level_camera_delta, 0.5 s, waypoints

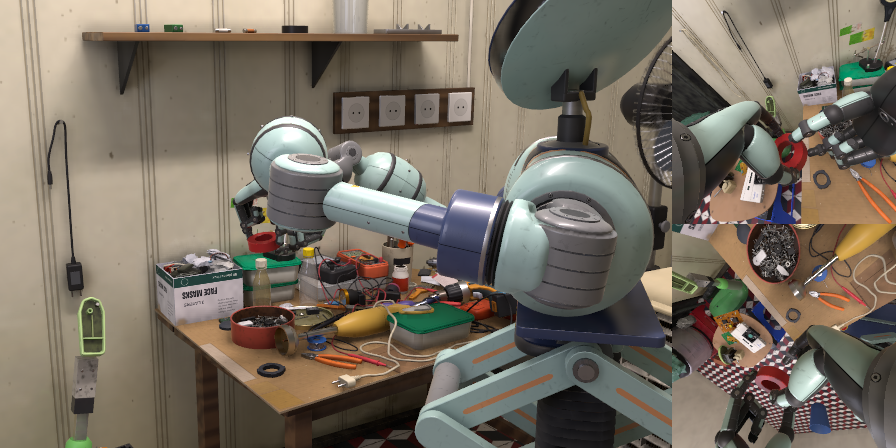R -110 370 1456, -65 16 -74, 11 99 12, 29, tips 15 17 124, 15 78 126, 6 44 74, -10 40 66. L -134 366 1428, 11 99 12, 85 -3 -53, 35, tips 15 -13 124, 15 -82 125, 6 -45 63, -10 -43 56. Camera 651, 0 23 97, 100 0 0

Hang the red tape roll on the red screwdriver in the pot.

R497500498500500500475t500517500i501482500m500499500r500500499 L500500500500500500485t501482497i502518497m500500500r500500501
